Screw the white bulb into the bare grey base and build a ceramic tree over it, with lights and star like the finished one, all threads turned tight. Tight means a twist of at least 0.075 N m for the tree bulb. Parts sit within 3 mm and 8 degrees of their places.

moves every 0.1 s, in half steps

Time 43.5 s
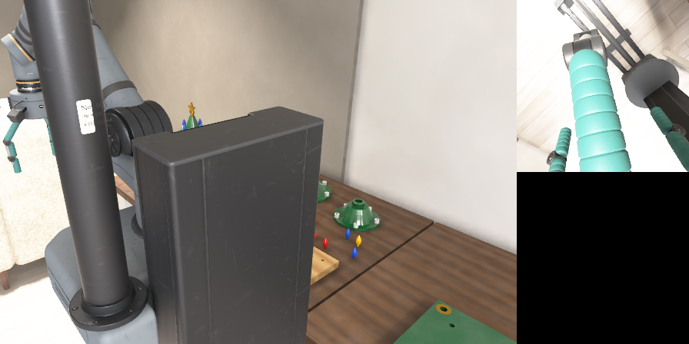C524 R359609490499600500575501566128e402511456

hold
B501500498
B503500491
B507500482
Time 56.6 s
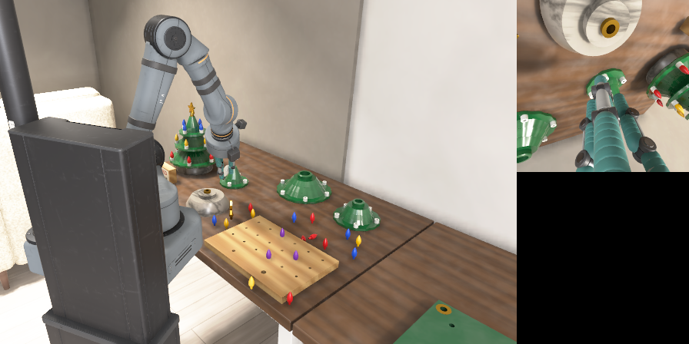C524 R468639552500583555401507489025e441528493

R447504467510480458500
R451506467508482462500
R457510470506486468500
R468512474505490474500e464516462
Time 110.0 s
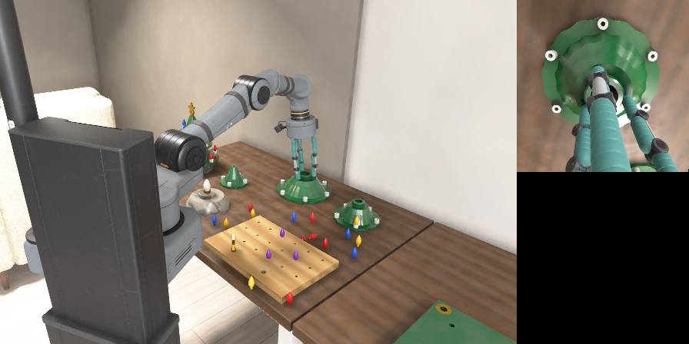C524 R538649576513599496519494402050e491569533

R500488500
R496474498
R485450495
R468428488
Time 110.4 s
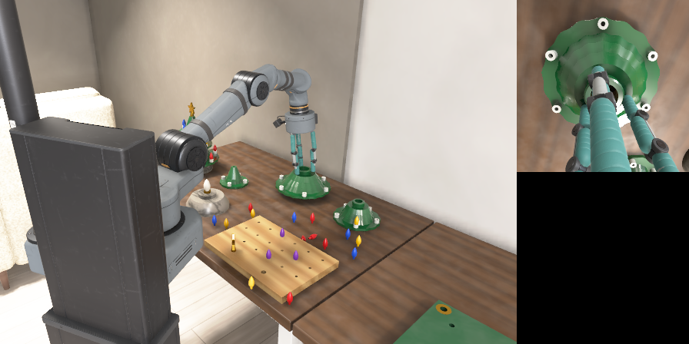C524 R536642575513599497519494402050e490566532

R445424480e445436482
R428430474e429430477
R416440471
R413448470498500499500
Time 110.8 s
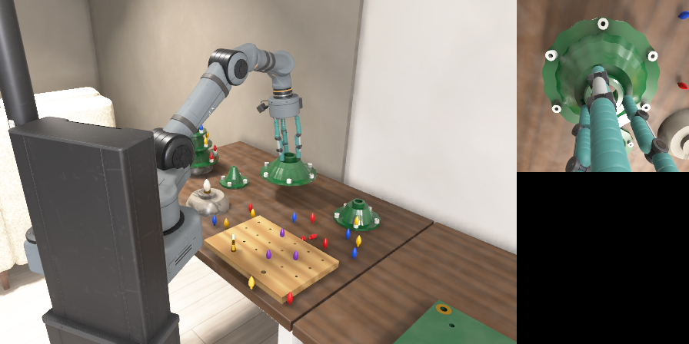C524 R520628570513599497519495402050e476550527

R410456466
R408460465
R405466466
R405470466
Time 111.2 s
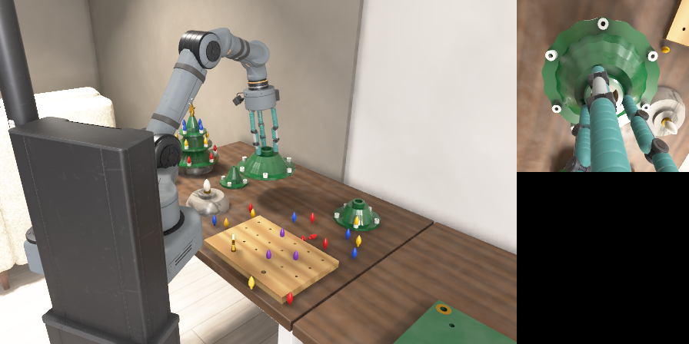C524 R500621563514599497519495402050e458538518

R405474466
R404476466
R402480465
R402486465
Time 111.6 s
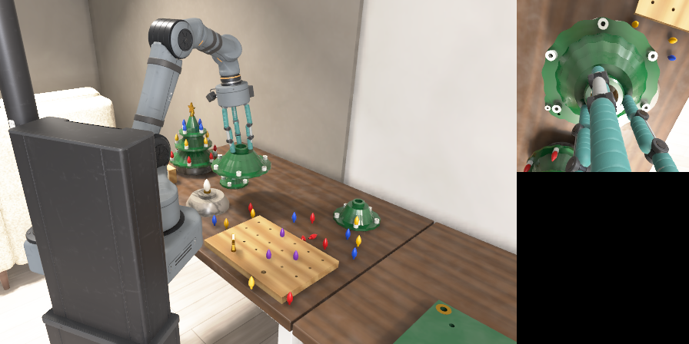C524 R479617555514599497519495402050e442531509

R402492465
R404498466
R412508467
R425520473
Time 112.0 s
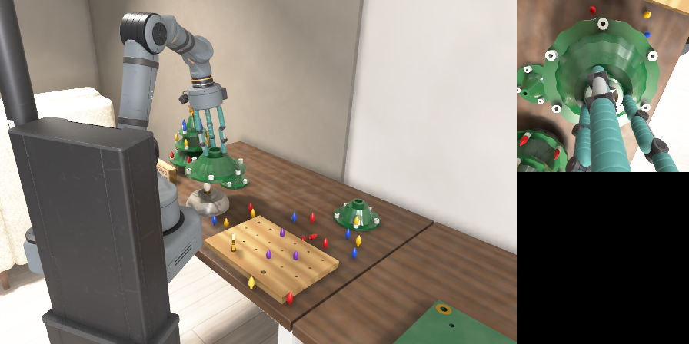C524 R459618548514599497519495402050e428527499

R451536482
R475548491
R491554496
R498552499
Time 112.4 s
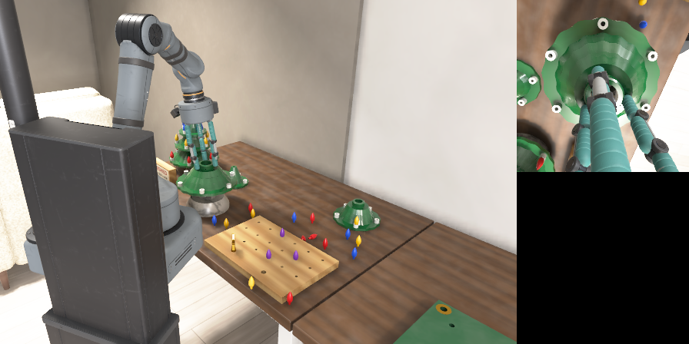C524 R454629546513599496519494402050e425527500

R498538499
R498520499
R500506500
hold
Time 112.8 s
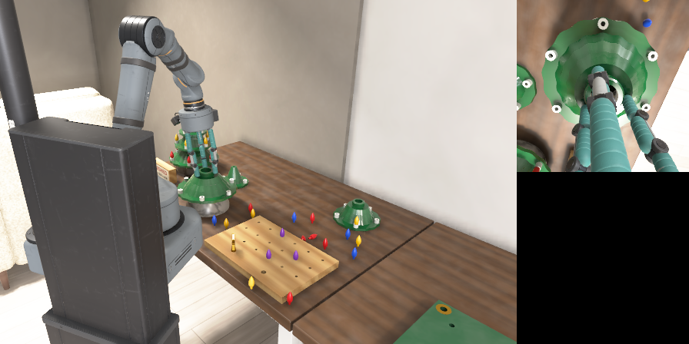C524 R454634546513599496519494402050e426529503

hold
hold
R501498498
R501502498
R500504500
